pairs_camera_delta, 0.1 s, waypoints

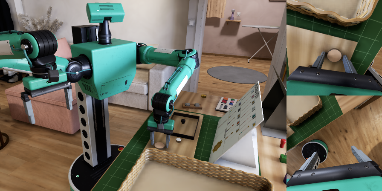R -283 51 675, -1 92 40, -67 29 -68, 110. L 75 217 992, -2 91 41, -96 -13 25, 58. Base. Camera 624, 1 -92 -40

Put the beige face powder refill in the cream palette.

R: position x=+0 y=+0 z=+0 rotation rx=-0.1 ry=+0.0 rz=+0.0 | L: position x=+0 y=+2 z=+1 rotation rx=-0.1 ry=+0.3 rz=+0.0 | base forward=+0 left=+0 turn_left=+0.0
